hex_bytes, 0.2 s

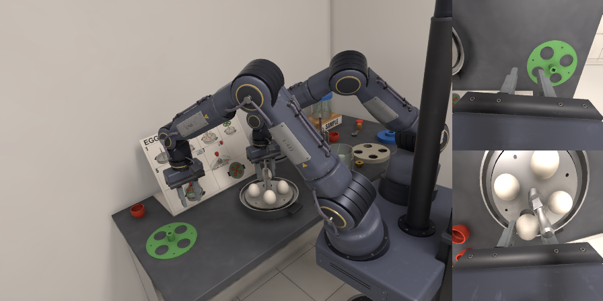R 53 601 974, 0 100 0, -94 0 -33, 42. L -195 547 798, 0 100 0, -86 0 -50, 36. Camera 688, -7 44 89, 99 15 0

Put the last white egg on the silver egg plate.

8017E88B1800800800A7B800800800800800800AC7
